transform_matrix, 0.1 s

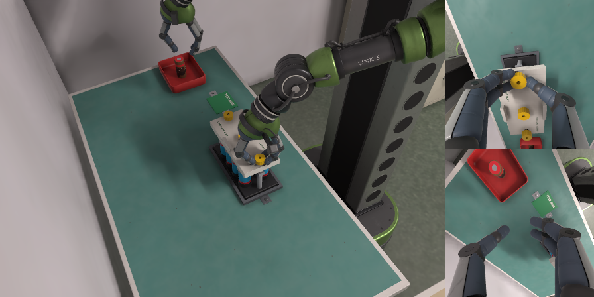R 368 -287 900, 0 0 -100, -85 53 0, 34, tips 0 -26 145, 12 25 147, -12 25 147. L 347 117 833, -2 1 -100, 98 -21 -2, 17, tips 0 18 145, 12 -16 146, -12 -16 146. Base. Camera 635 619 1557, -24 -60 -76, -90 43 -6
right matrix: -0.532 -0.847 -0.001 0.368 -0.847 0.532 -0.002 -0.287 0.002 0.000 -1.000 0.900; gripper: 0.034; thumb: 0.000 -0.026 0.145; index: 0.012 0.025 0.147; middle: -0.012 0.025 0.147
left matrix: 0.210 0.978 -0.017 0.347 0.978 -0.210 0.006 0.117 0.002 -0.017 -1.000 0.833; gripper: 0.017; thumb: 0.000 0.018 0.145; index: 0.012 -0.016 0.146; middle: -0.012 -0.016 0.146
base: 0.000 0.000 0.000

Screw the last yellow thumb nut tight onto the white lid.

right matrix: -0.532 -0.847 -0.001 0.368 -0.847 0.532 -0.002 -0.287 0.002 0.000 -1.000 0.901; thumb: 0.000 -0.026 0.146
left matrix: 0.259 0.966 -0.003 0.349 0.966 -0.259 -0.001 0.117 -0.002 -0.002 -1.000 0.834; gripper: 0.002; thumb: 0.000 0.009 0.142; index: 0.012 -0.011 0.144; middle: -0.012 -0.011 0.144
